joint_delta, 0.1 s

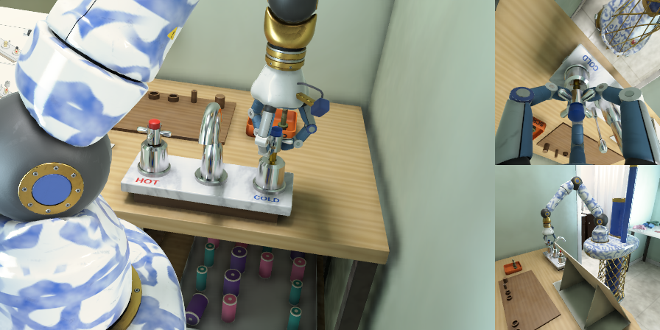R joints 57 31 38 111 -26 46 -107, 445 -191 968, 1 0 -100, -22 98 0, 19, tips 0 -20 132, 15 9 132, -13 7 132. Torso joints 584. Base. Camera -282 -191 1372, 85 4 -52, 11 -99 10

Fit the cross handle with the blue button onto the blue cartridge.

R496506495502495493504485t500505497i494496496m506497496 B500500500
